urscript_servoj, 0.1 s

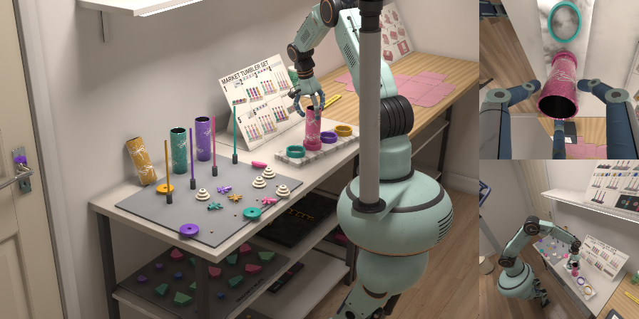R joints 33 37 91 -14 51 18, 417 -342 165, -17 -17 -97, 75 -67 -1, 65, tips 0 -41 147, 36 20 147, -34 19 146. Torso joints 312. Base. Camera -675 1603 1057, 53 -72 -44, -81 -59 0
servoj([0.5716, 0.6532, 1.5865, -0.2461, 0.8917, 0.3186])
rq_move(138)
set_thumb([0.000, -0.041, 0.147])
set_index([0.036, 0.020, 0.147])
set_middle([-0.034, 0.019, 0.146])
set_torso([0.312])
set_base([0.000, 0.000, 0.0000])

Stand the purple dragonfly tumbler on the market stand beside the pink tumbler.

rq_move(129)
set_thumb([0.000, -0.044, 0.147])
set_index([0.038, 0.022, 0.147])
set_middle([-0.038, 0.021, 0.146])
